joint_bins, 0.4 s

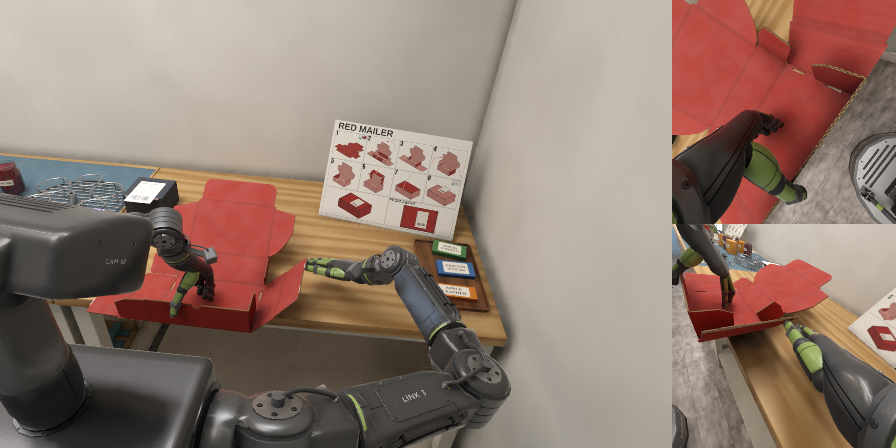R joints 63 62 -65 87 113 -54 -22, 519 -252 864, -12 36 -92, 78 61 14, 29, tips 55 104 74, 27 143 97, 4 153 102, -18 145 97, -39 118 91. L joints 86 26 -88 98 75 -82 50, 462 48 859, -35 15 -93, -86 35 38, 96, tips 16 9 122, 21 -106 124, 4 -106 125, -13 -107 122, -28 -103 103. Torso joints 338. Base. Camera -213 -273 1587, 82 1 -57, 7 -100 7

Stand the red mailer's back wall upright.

140 111 121 90 144 122 156 78 128 128 128 128 128 128 128 128 128 128 128 128 128 129 127 128 128 128 128 128 128 128 255 128 128 128 128 128 128 128 128 128 128 128 128 128 128 128 128 128 128 128
